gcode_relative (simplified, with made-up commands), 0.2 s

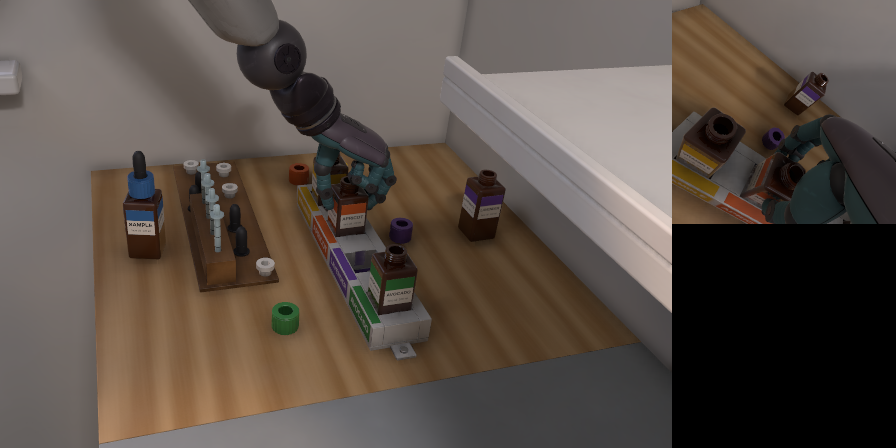R 591 -296 78, 1 1 -100, 80 -61 0, 38, tips 15 18 125, 24 71 125, 7 72 126, -10 44 56, -22 42 51. Base. Camera -84 -709 534, 71 46 -53, 57 -82 7

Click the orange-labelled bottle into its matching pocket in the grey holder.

G91 G1 X-0.6 Y-0.2 Z-0.1 A0.0 B0.0 C0.0 S22.8
M100 (thumb) -0.8 -1.2 0.2
M100 (index) -0.6 1.3 0.0
M100 (middle) -0.6 1.5 0.1
M100 (ring) 0.0 -0.2 2.2
M100 (little) 0.6 -0.9 1.4
